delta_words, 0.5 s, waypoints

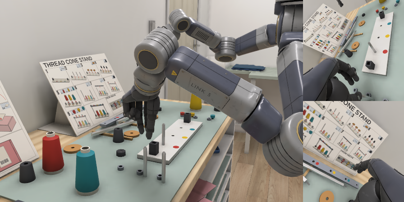R -1 183 1139, 0 100 0, -85 0 52, 96, tips 15 -12 123, 23 106 124, 6 106 125, -10 40 66, -21 39 60. L -11 247 664, 0 100 2, 31 2 -95, 22, tips 15 -29 125, 24 -66 125, 7 -65 126, -10 -40 66, -21 -39 60. Base. Camera 372, 0 25 97, 100 0 0

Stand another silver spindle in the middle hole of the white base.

R right 0t500500500i500500500m500500500r500500500l500500501 L left 3 down 10 near 12 tipnear 1 ccw 1 open 1t500500500i500500500m500500500r500500500l500500500
